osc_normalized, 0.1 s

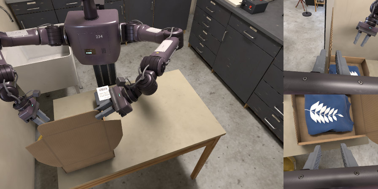R 539 -234 999, 16 45 -88, 95 18 26, 42. L 658 52 1191, 22 -88 -42, -97 -24 0, 20. Base. Camera 1094 165 1759, -67 7 -74, 11 99 0

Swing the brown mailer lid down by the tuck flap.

[0.000, 0.000, 0.000, 0.000, 0.000, 0.000, 0.24, 0.000, 0.000, 0.000, 0.000, 0.000, 0.000, 0.69, 0.000, 0.000, 0.000]
